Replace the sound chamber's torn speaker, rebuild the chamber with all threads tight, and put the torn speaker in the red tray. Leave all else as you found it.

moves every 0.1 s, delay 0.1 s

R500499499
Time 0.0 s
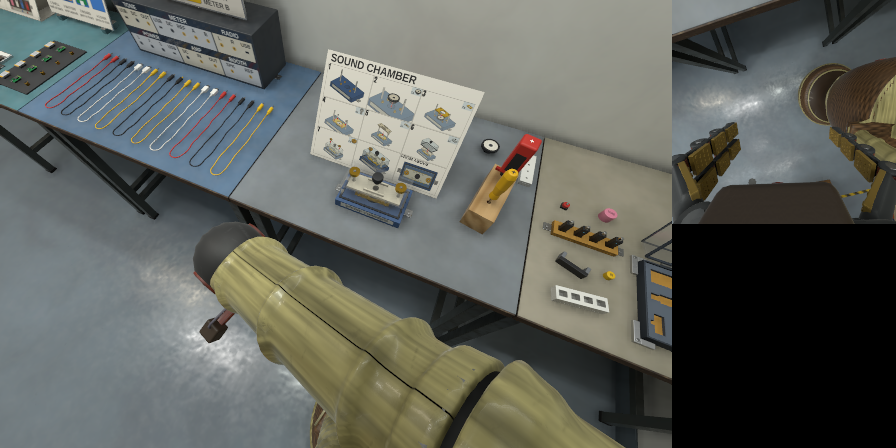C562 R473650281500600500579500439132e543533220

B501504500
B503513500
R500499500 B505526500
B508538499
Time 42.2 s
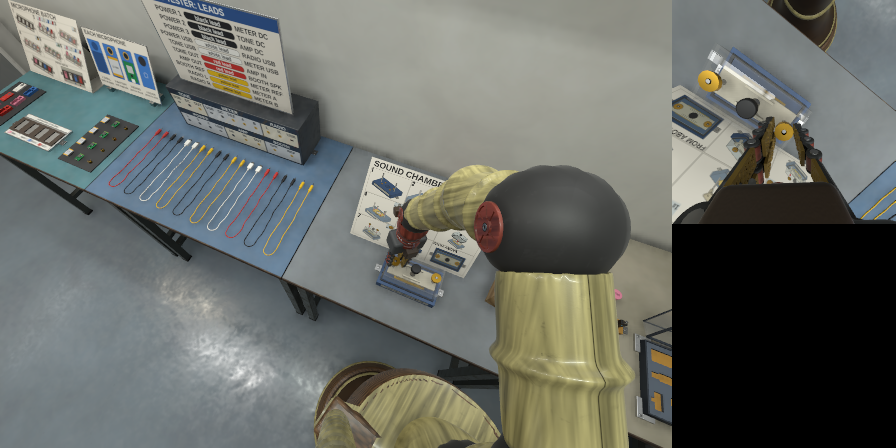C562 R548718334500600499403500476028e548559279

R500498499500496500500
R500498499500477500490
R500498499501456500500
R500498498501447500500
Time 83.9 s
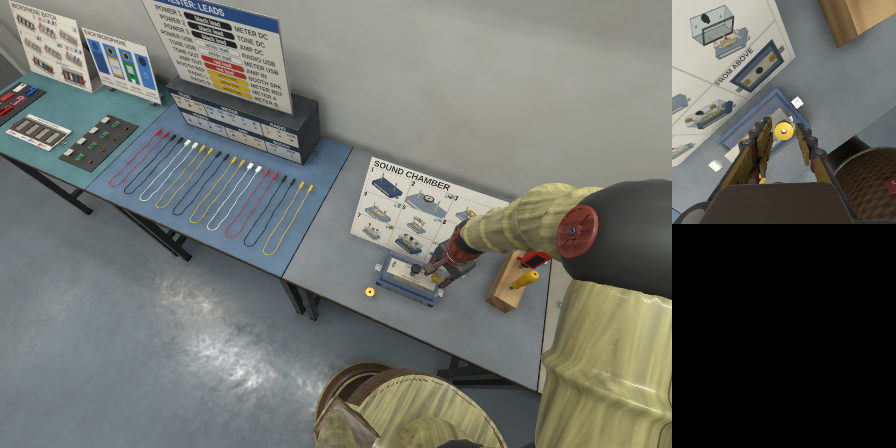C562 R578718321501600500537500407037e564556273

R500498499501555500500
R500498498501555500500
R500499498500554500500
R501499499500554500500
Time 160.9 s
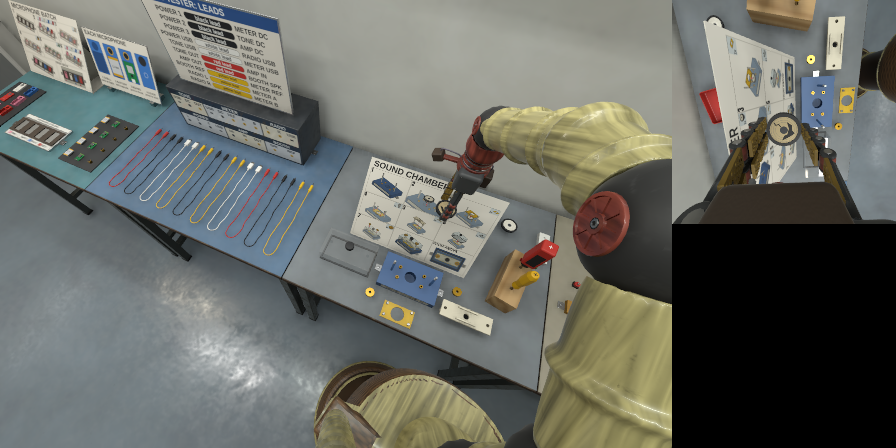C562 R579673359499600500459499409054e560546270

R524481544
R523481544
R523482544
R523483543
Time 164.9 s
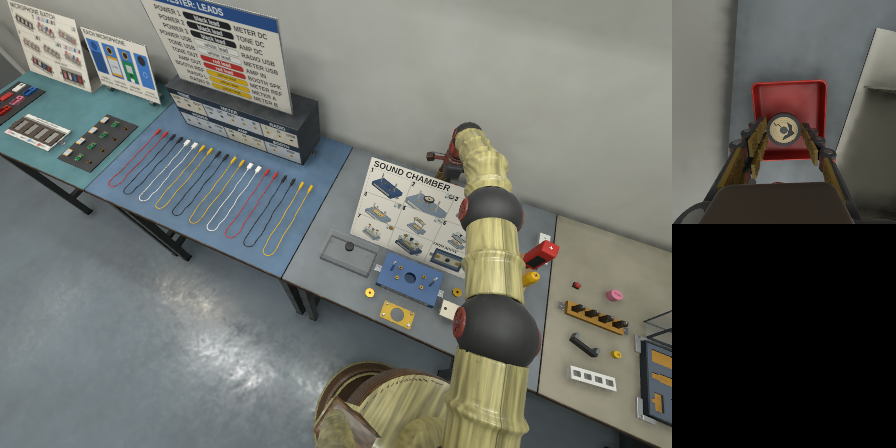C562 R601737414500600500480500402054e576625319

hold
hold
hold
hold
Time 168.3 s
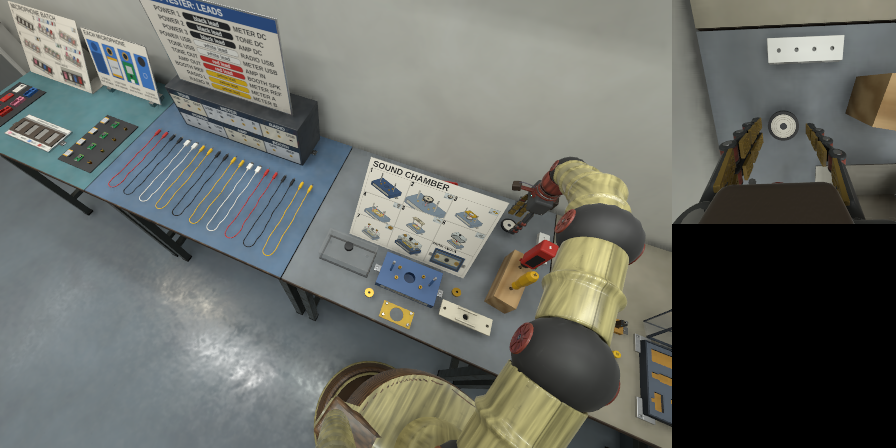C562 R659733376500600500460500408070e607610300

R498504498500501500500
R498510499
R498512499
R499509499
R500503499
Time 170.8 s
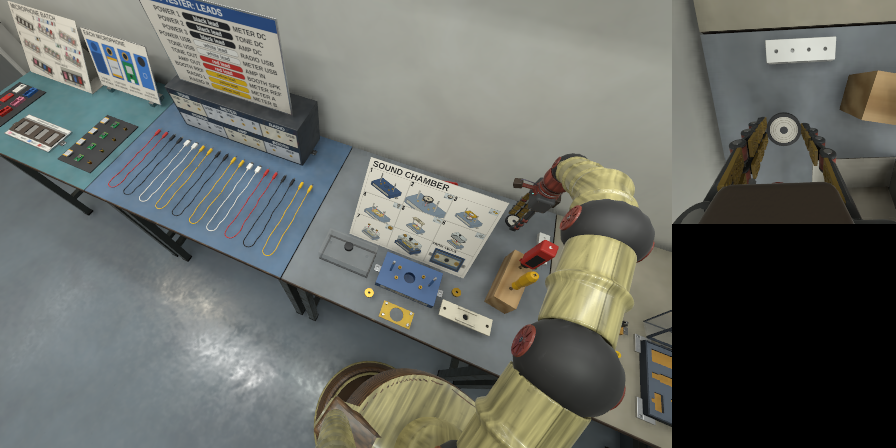C562 R658727375500600500459500409054e606605299

R489466484
R485471480
R482476476
R479480472
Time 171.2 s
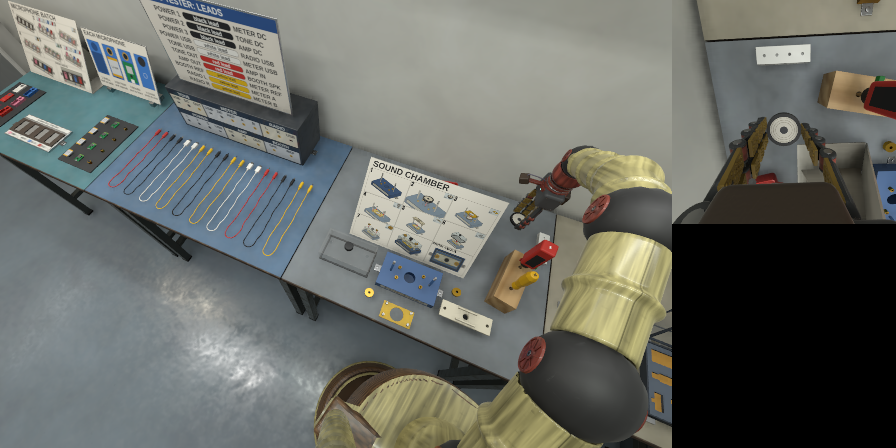C562 R652713368500600501459501409054e602589294

R476485467
R473490463
R470493460
R469494459
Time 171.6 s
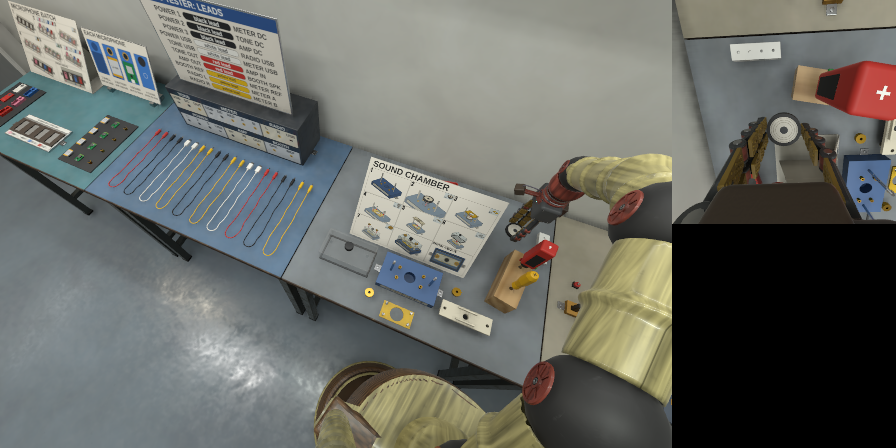C562 R641708354500600501459501409054e596575286

R468494458
R468495458
R469495459
R468495462
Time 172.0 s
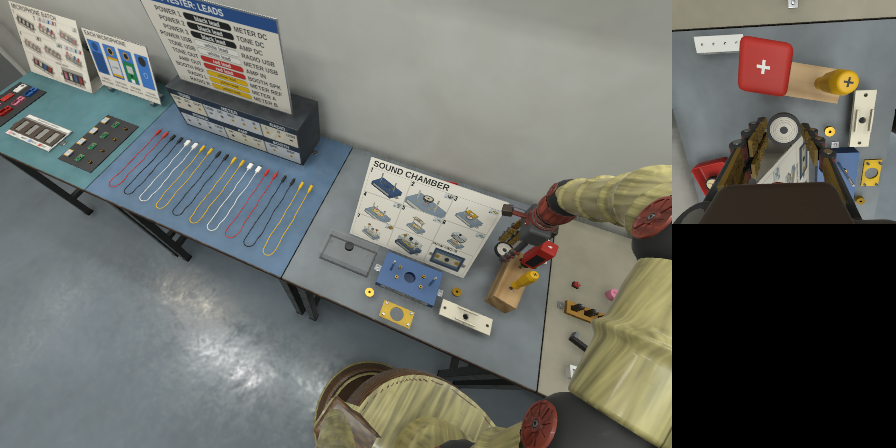C562 R628707337501600501459501409054e588562276

R466495466
R463495471
R460495478
R457495484
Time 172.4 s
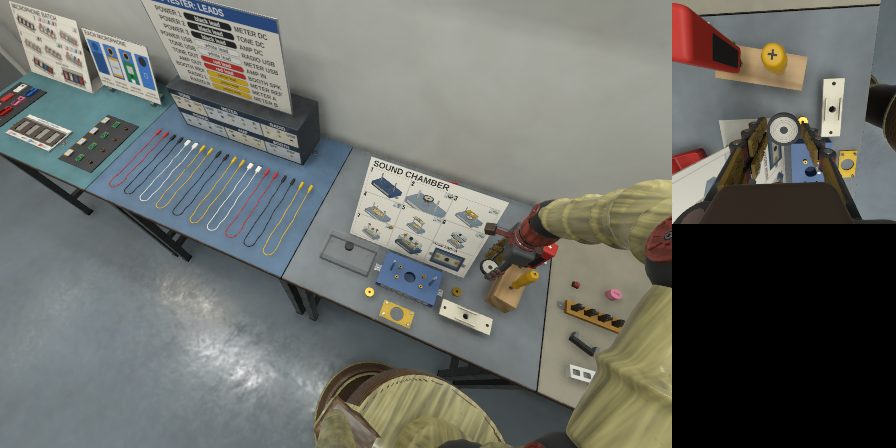C562 R612705324501600500459501409054e580554268

R455495490
R455495496
R454496501
R453497506
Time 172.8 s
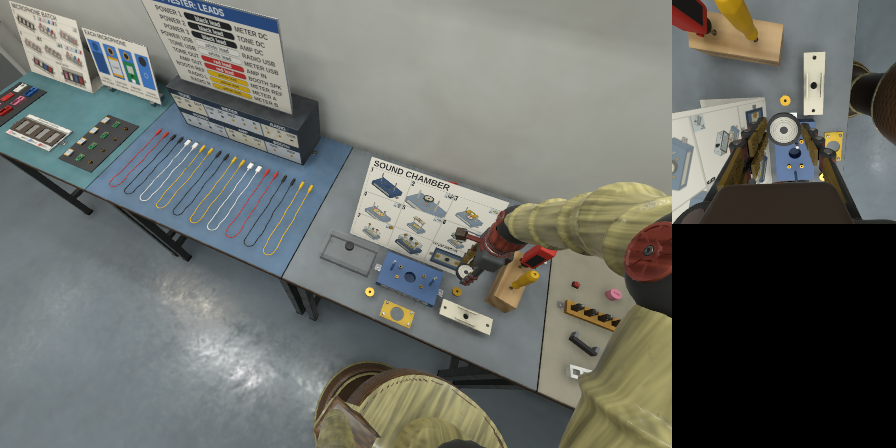C562 R593703321501600500459500409054e570549264

R456500508
R461504509
R467510507
R471516506
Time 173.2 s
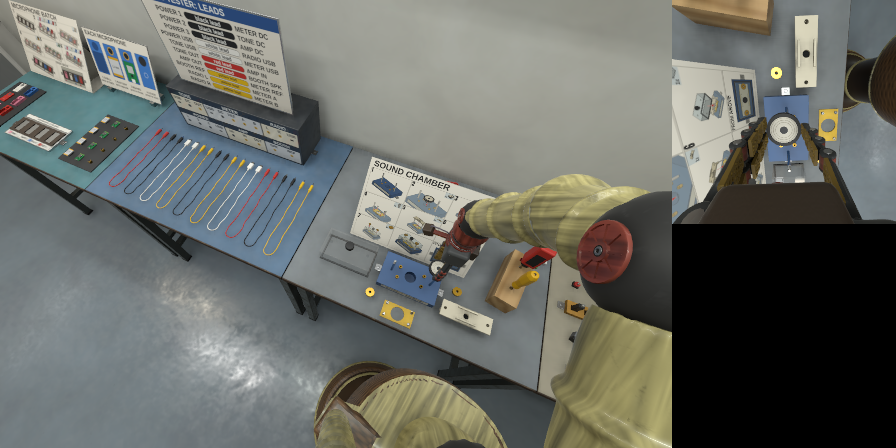C562 R575705324501600499459500409054e562549266

R476522505
R481528504
R486533503
R491534502
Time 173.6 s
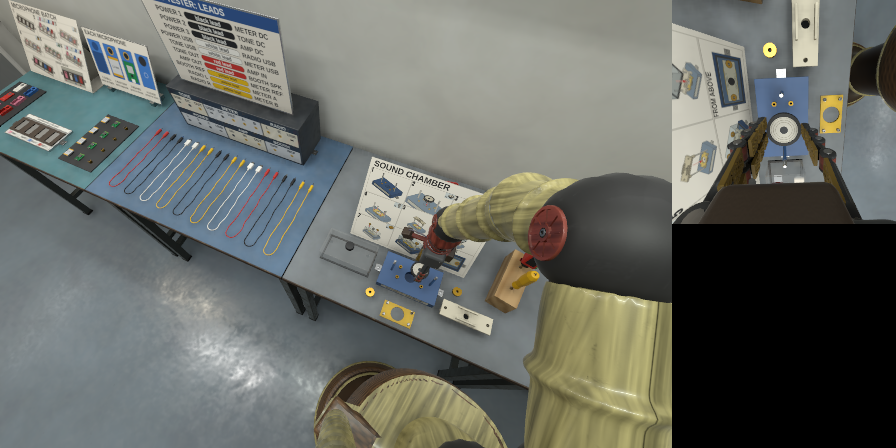C562 R565716327500600499459499409054e558555273

R496528501
R499520499
R500509499
hold
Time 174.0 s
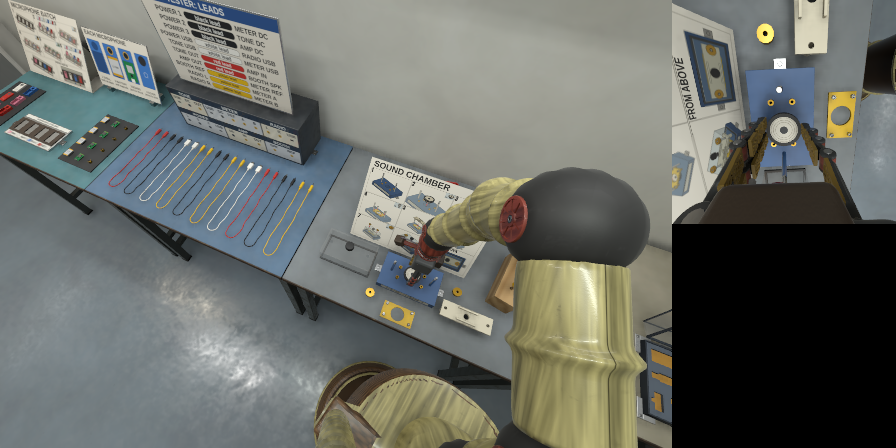C562 R563728327500600499459499409054e557563281

R500498499
hold
hold
hold
hold
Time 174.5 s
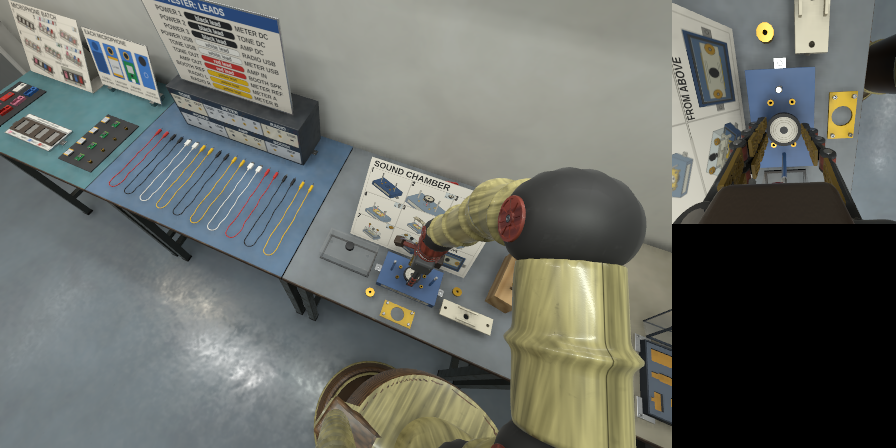C562 R563728327500600500459500409054e557564282

R501499499
hold
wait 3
R500499500
R500501500
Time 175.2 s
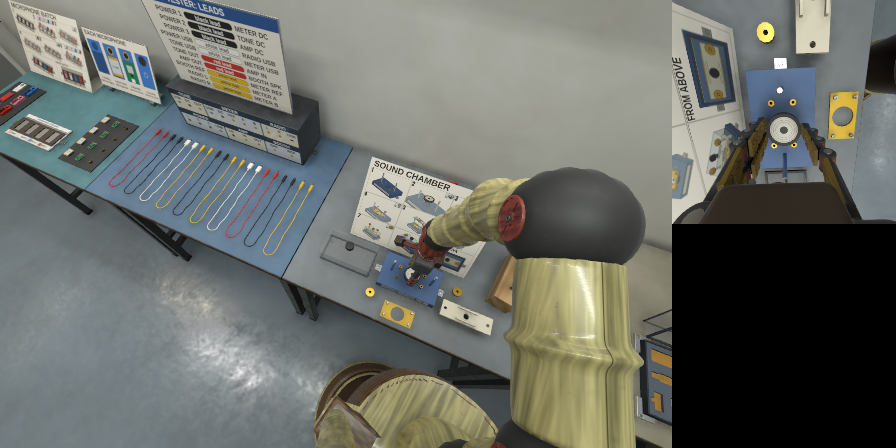C562 R563728327500600500459500409054e558564282

R500503499
R500503499
R500503499
R500503499
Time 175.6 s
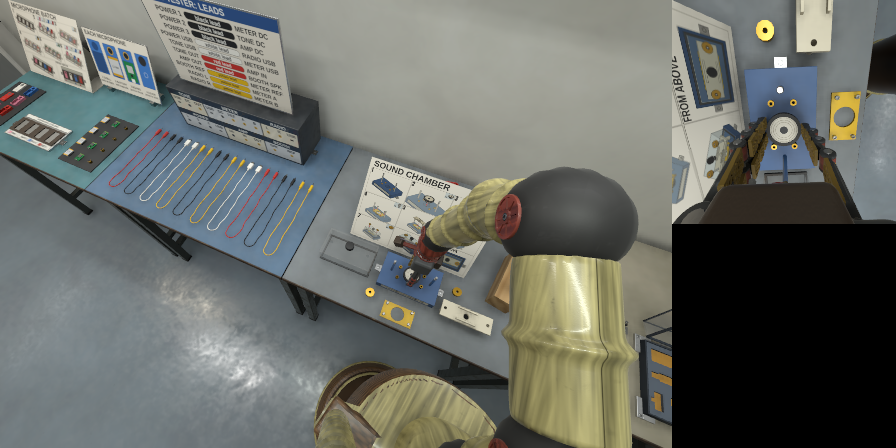C562 R563730327500600499459500409054e558565283

R500504499
R501504499
R501504499
R500503499
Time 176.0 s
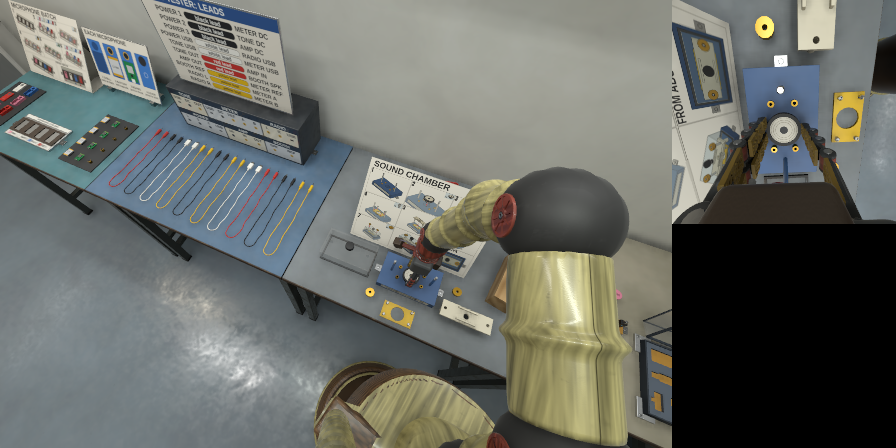C562 R563732328500600500459500409054e558567285

R500503498
R500502498
hold
R500499499
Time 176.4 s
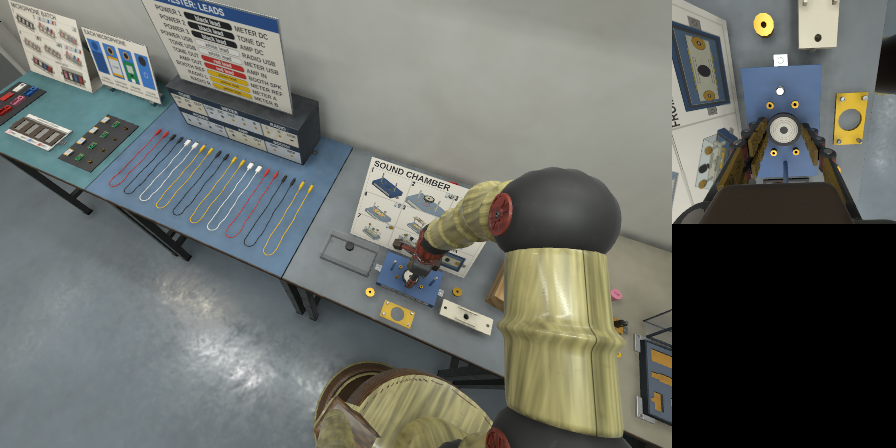C562 R563734327500600500459500409054e558569286

hold
hold
R500499499500500500516
hold
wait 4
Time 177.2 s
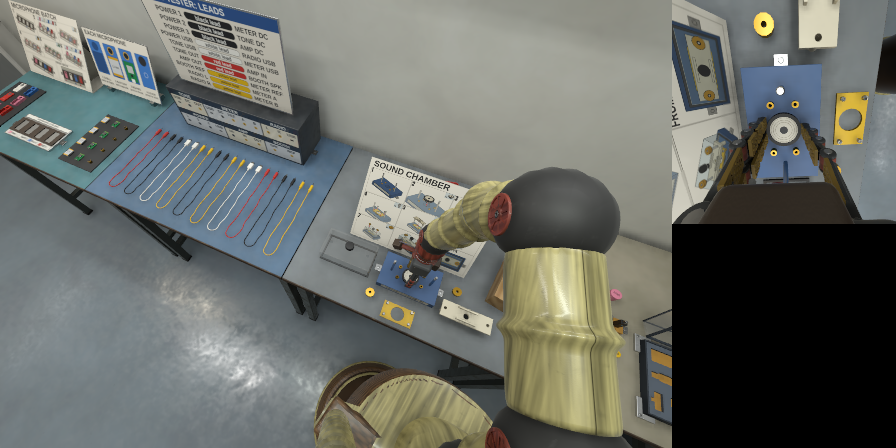C562 R563735328500600500459500409055e558569286

hold
hold
R500495498
R500489498
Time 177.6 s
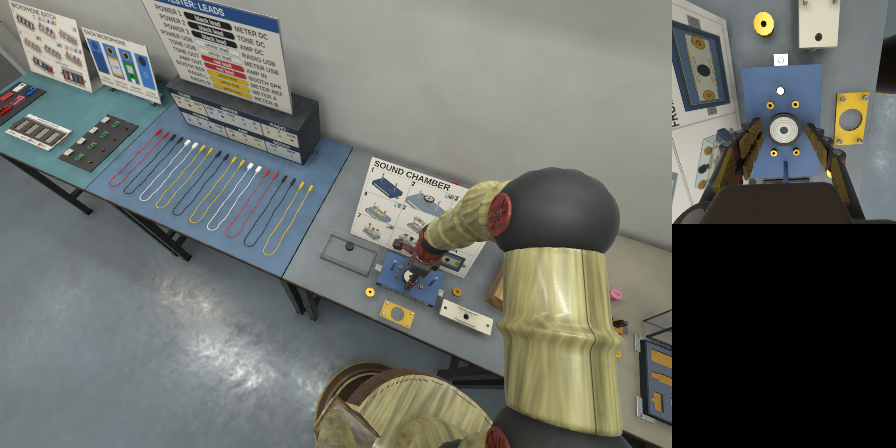C562 R563735328500600500459500409070e558569286

R500485497
R498484495
R496485491
R495487487
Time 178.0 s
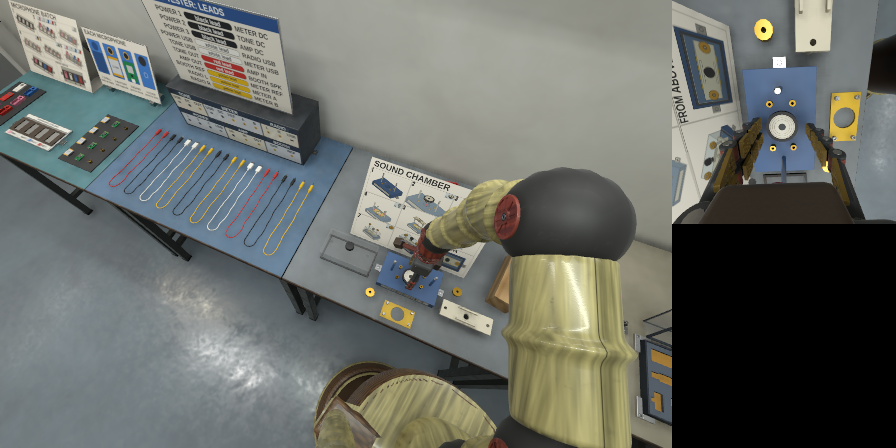C562 R563730326500600500459500409070e557565283

R493492482
R491496479
R489499474500499500500
R487502469
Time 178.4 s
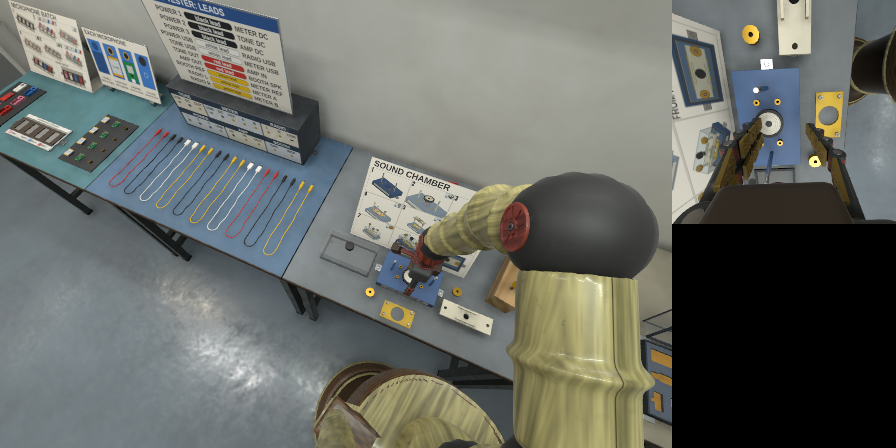C562 R560726320500600500459500409070e555561278

R486505467
R486507467
R488509471
R491510477
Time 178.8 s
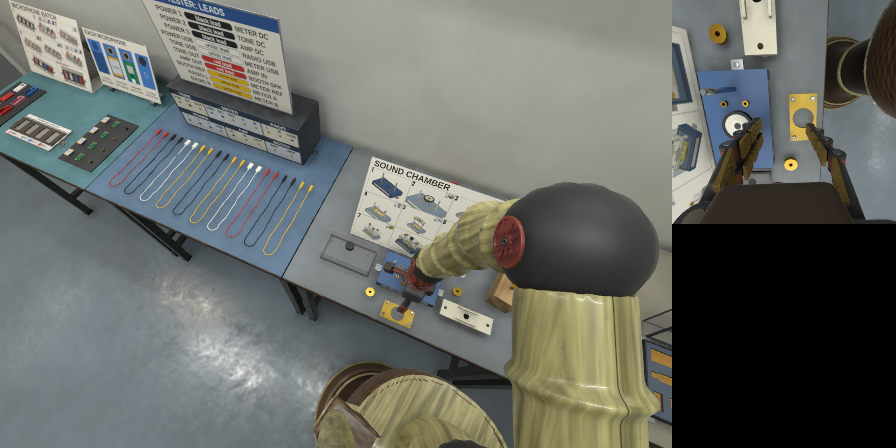C562 R554729307501600500460500409070e552560275

R494511483
R496512490
R498510494
R499504497
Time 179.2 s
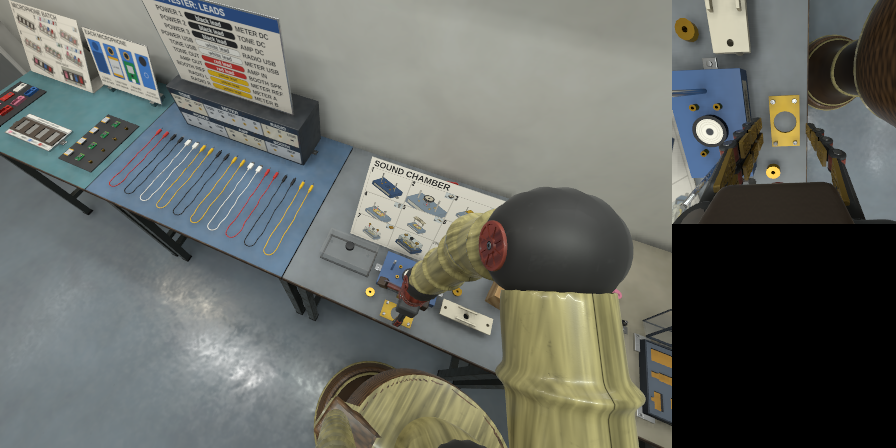C562 R551734300500600500460500408070e550563276

hold
hold
R501506499
R501514499
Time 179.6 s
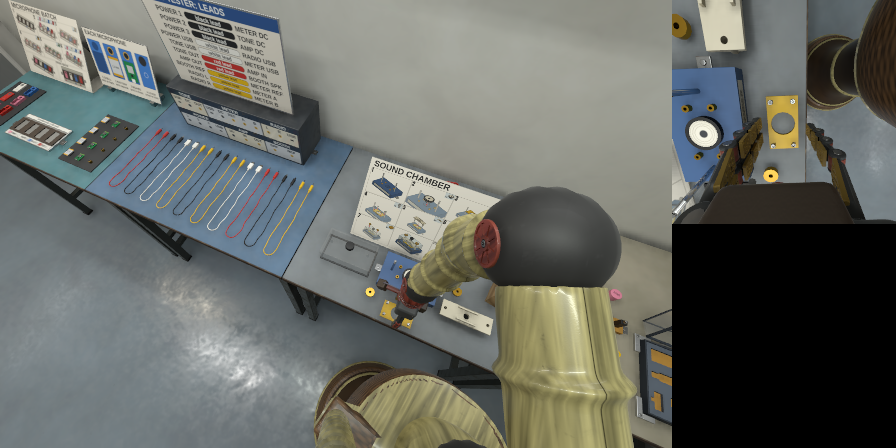C562 R551736299500600500460500408070e550564277

R501515499
R500510499
R500504499
hold
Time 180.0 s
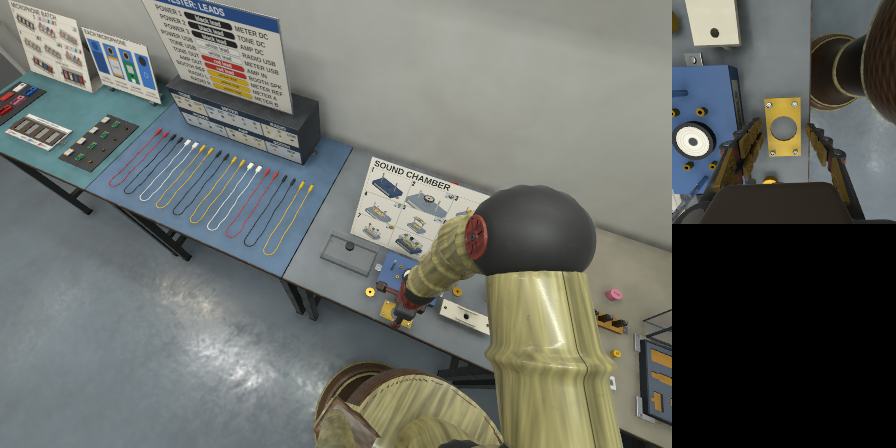C562 R551742299500600500460500409070e550569281

hold
hold
R500498499500500500476
hold
hold
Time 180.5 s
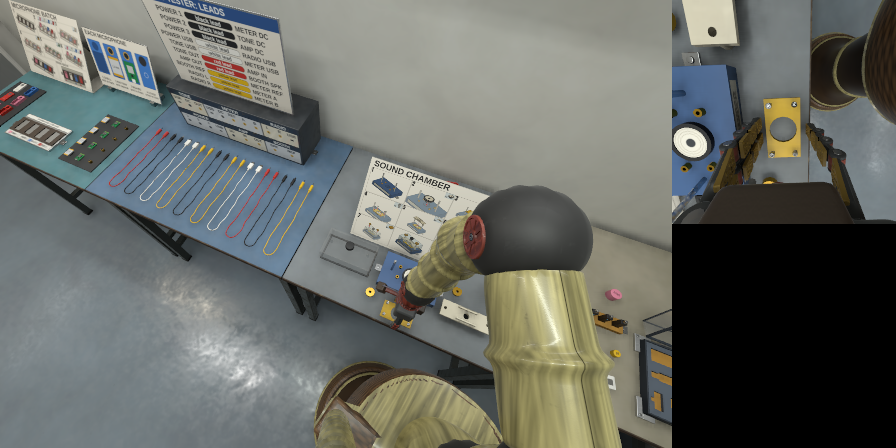C562 R551742299500600500460500409070e550570282

hold
hold
hold
hold
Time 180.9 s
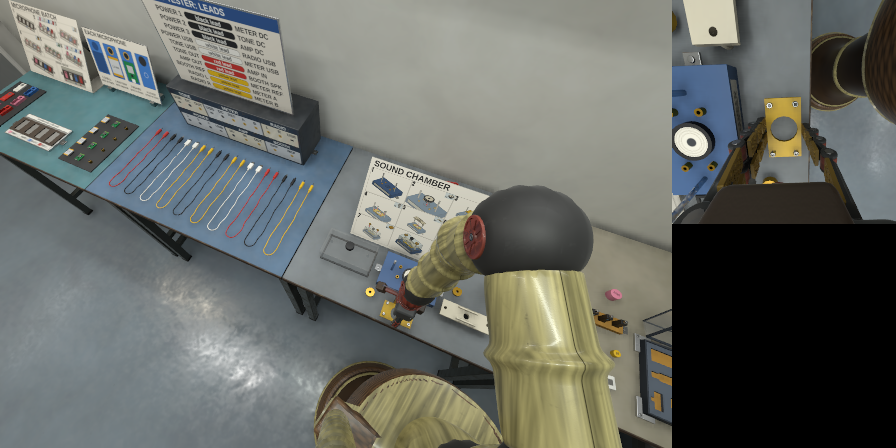C562 R551742299500600500460500409055e550569281

hold
R500498498
R500493498
R500487499
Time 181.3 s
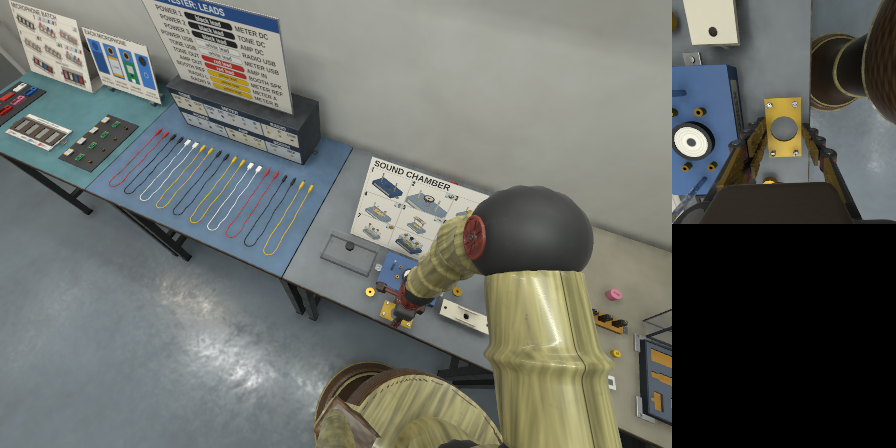C562 R551742299500600500460500409055e550569281

R500481499
R501477500500501500500
R502478502500501500500
R503483506
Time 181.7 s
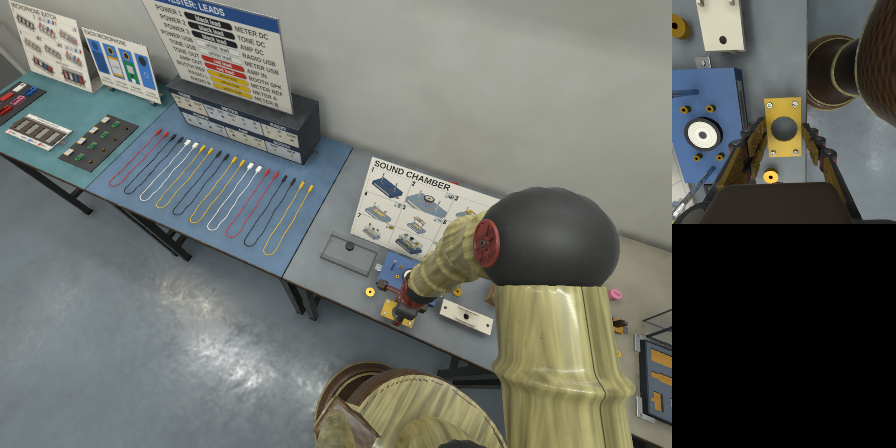C562 R551735299500600500459500409055e550563276

R504489511
R506494516
R510497521
R513498527
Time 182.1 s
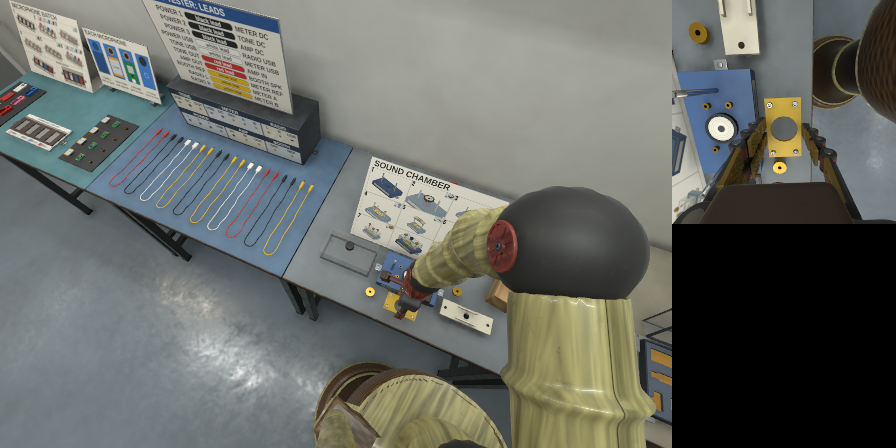C562 R553730304500600500459500409055e551560275

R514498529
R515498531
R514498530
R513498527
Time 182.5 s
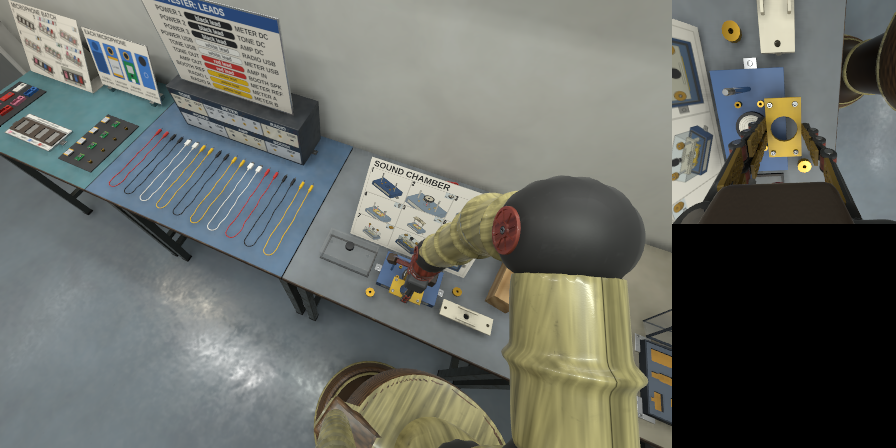C562 R559730317500600499459500409055e555563280

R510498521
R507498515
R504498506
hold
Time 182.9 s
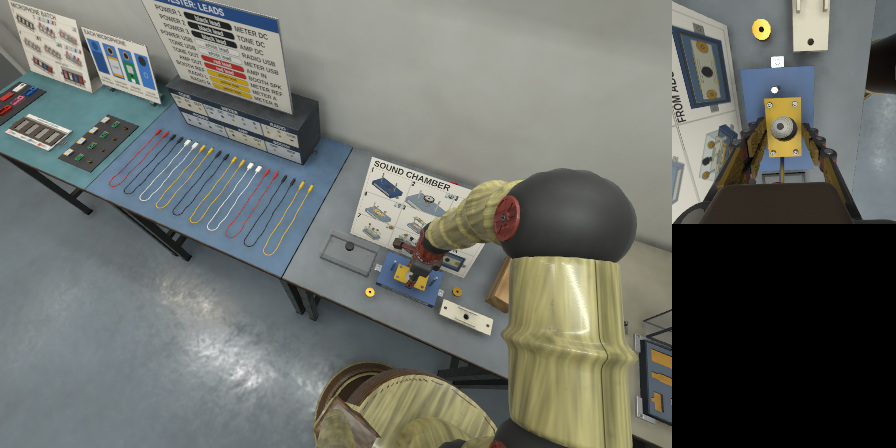C562 R563730327500600499459499409055e557565283

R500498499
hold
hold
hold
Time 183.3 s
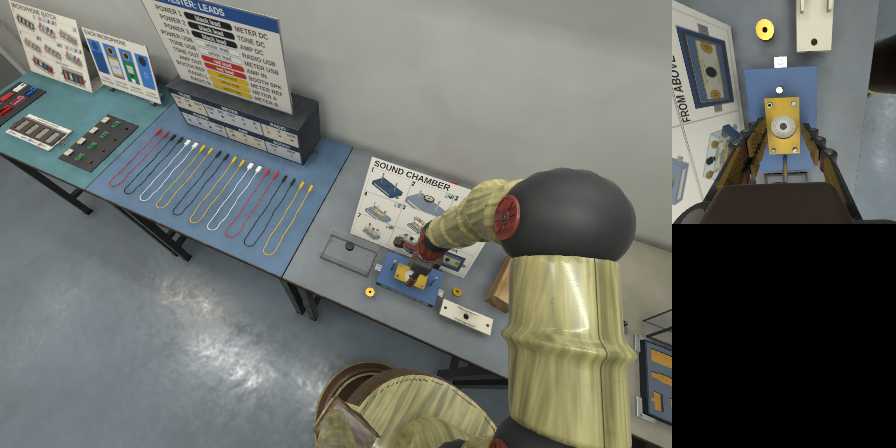C562 R563730327500600500459500409053e558566284

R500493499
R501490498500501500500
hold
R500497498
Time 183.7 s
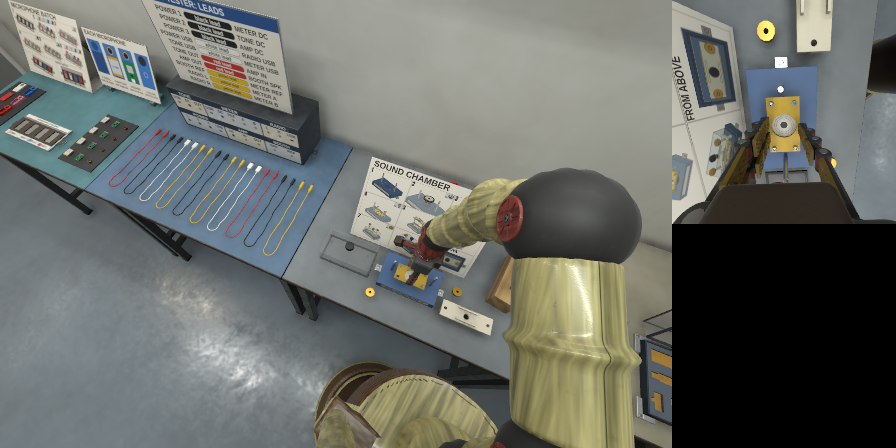C562 R563728327500600500458500409046e557564282

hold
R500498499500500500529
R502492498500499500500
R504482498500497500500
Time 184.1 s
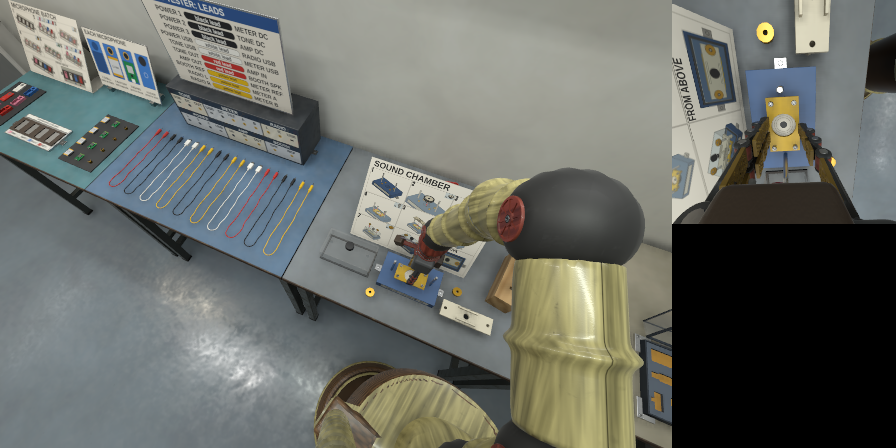C562 R563728327500600500458500409046e557564282

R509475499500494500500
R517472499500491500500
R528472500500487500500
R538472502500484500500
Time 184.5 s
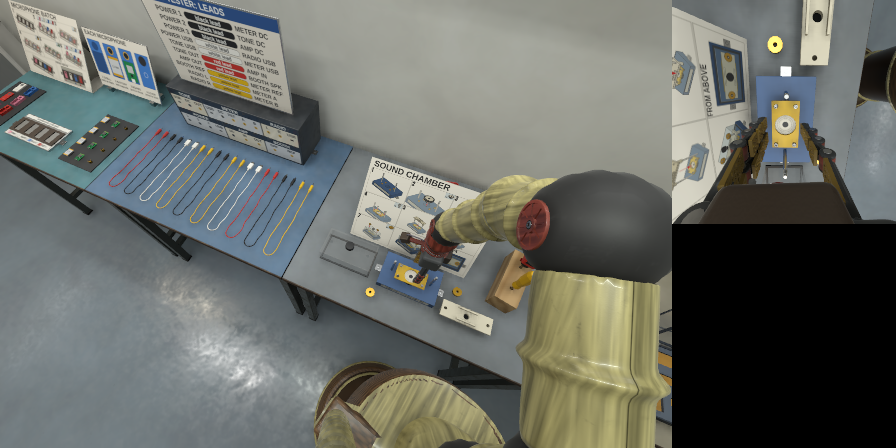C562 R568719327500600500466500406057e559558276

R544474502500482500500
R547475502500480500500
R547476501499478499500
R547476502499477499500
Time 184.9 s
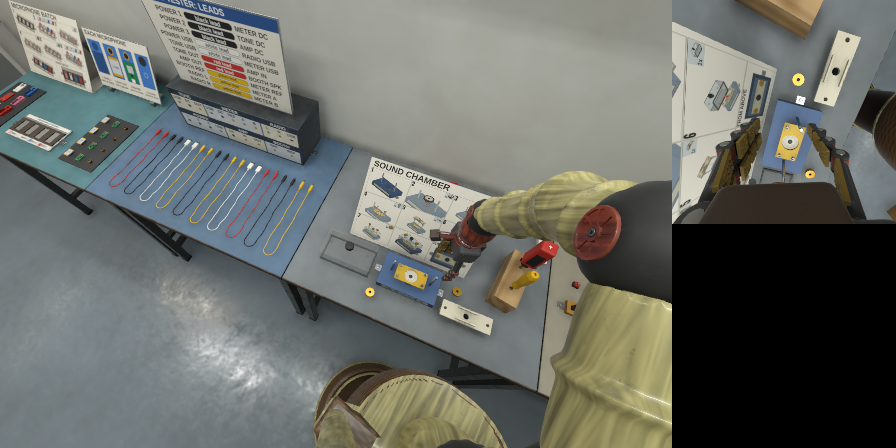C562 R585708329499600501493501400075e567553270

R547477501499476499500
R548476502500476499500
R548476501500476499500
R548476501500477499500
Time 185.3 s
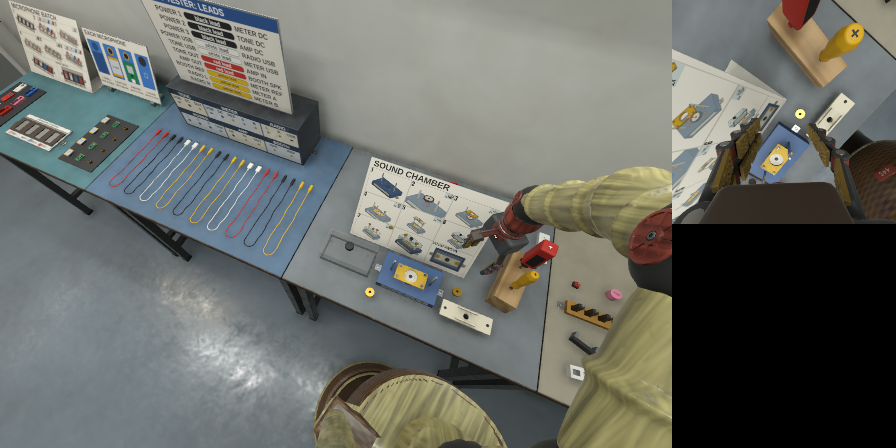C562 R606698330499600500528500404075e575551267

R548476501500477499500
R548476502500478499500
R547476502499479499500
R547477501499481499500
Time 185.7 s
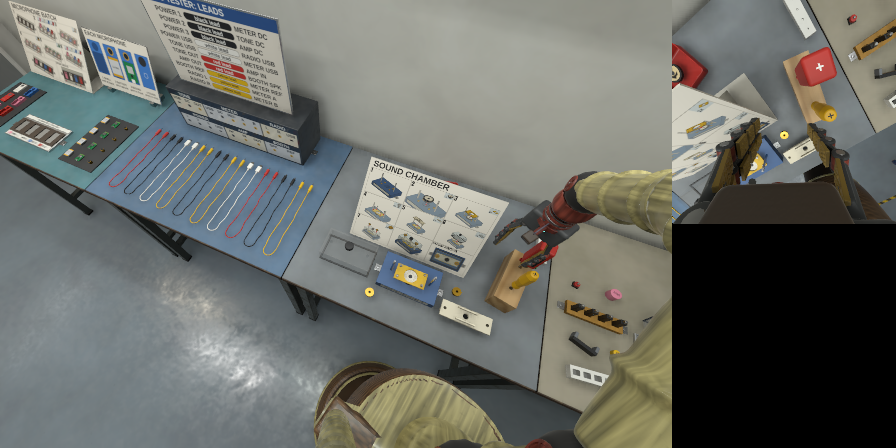C562 R627688331499600501559501420075e582550264

R543480501500484499500
R537487501500487499500
R527496501500491499500
R516505500500495499500
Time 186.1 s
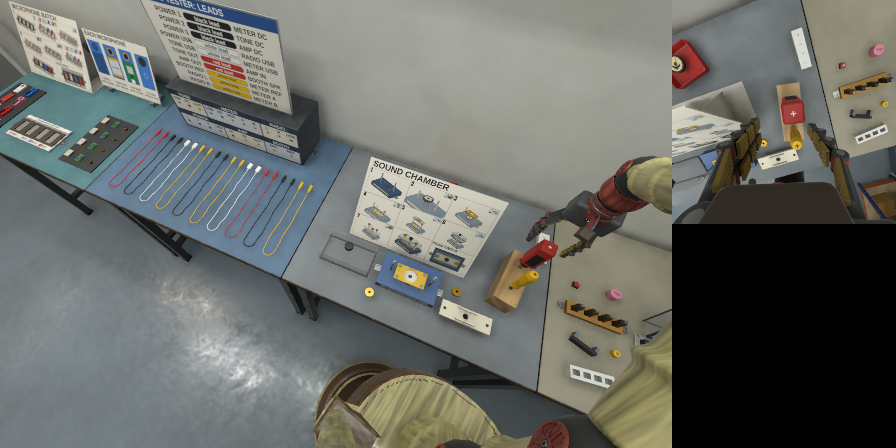C562 R645681333499600500578500437075e589552265

R507507499500497499500
hold
hold
hold
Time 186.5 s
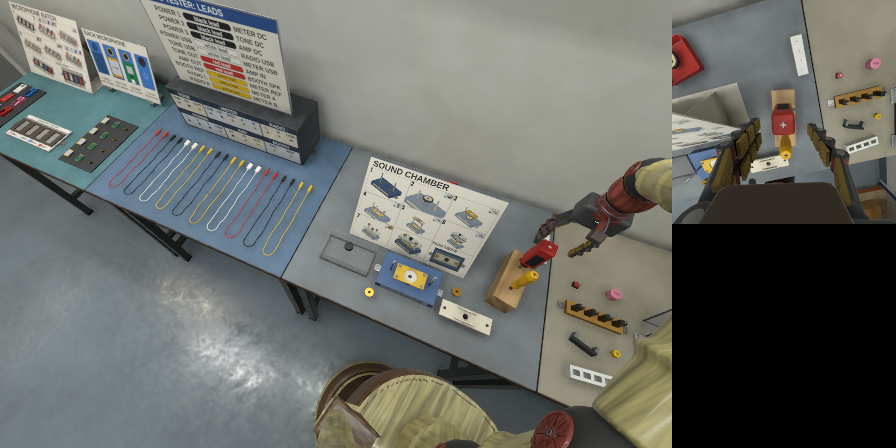C562 R649683333500600499581500442075e592555266

hold
R503510499
R504522499
R503533498
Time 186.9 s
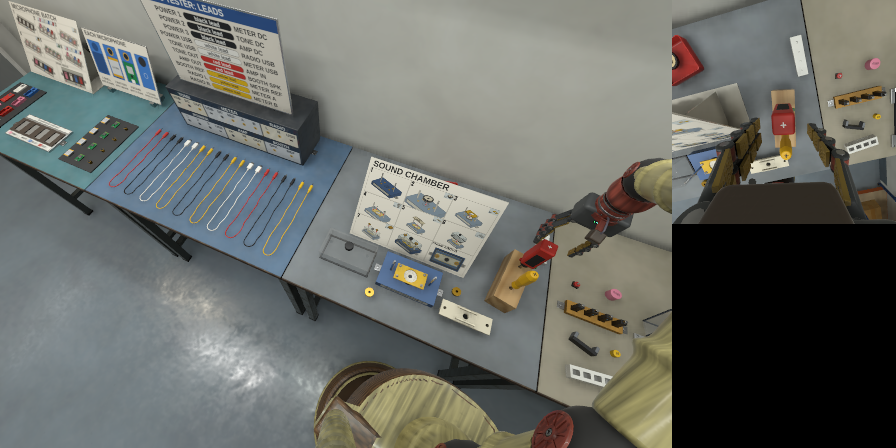C562 R650685333500600500581500442075e593556267

R501538499501500500500
R499542498
R499542498
R499539498
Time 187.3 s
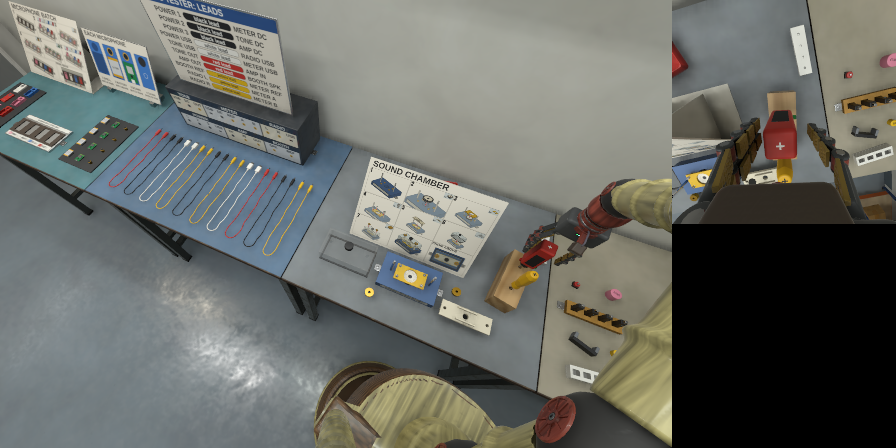C562 R650701333500600500581500442075e598564272

R499534498
R497523500
R494512502
R493503503
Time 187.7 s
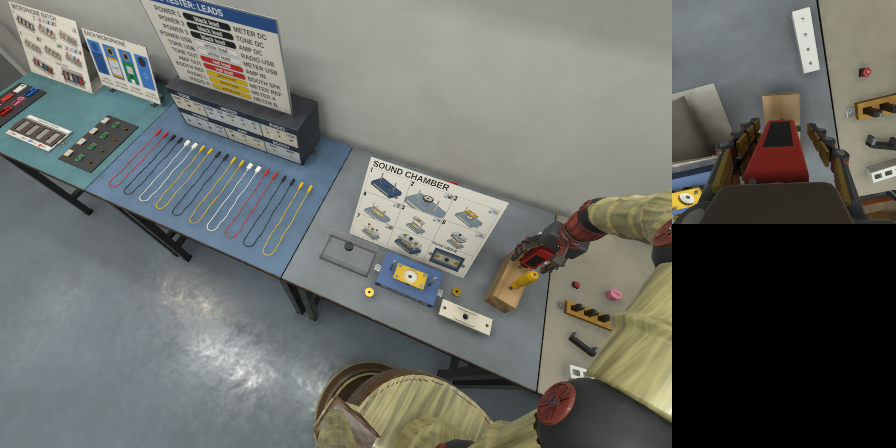C562 R650717332500600500581500442075e601572276

R493499503
R494498503
R494498503
R495499502
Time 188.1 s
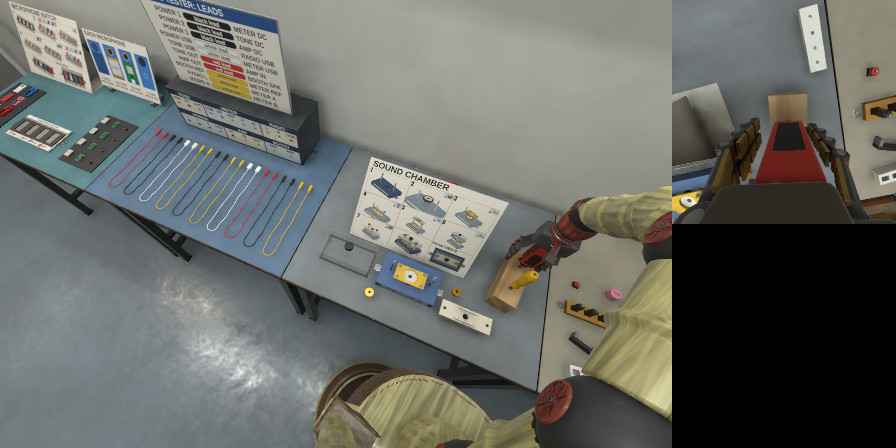C562 R647718334500600500581500442075e600572278

R498497500
R503492497
R507487494
R508485493
